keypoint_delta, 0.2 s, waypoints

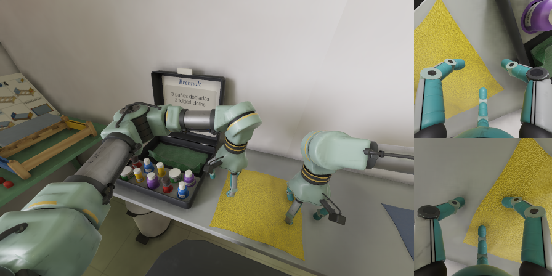R 276 459 255, 8 100 -3, -92 8 39, 75, tips 0 -45 147, 40 24 147, -40 21 147. L 63 428 343, -8 100 4, -92 -9 38, 74, tips 0 45 146, 39 -23 146, -39 -23 147. Base. Head 20 36. Camera 476, 0 59 81, 100 0 0

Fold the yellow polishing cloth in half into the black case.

R502502499499500502507501498t500500500i499495500m501502500 L501501500495500502504501498t500500500i500500500m500500500 B500500500
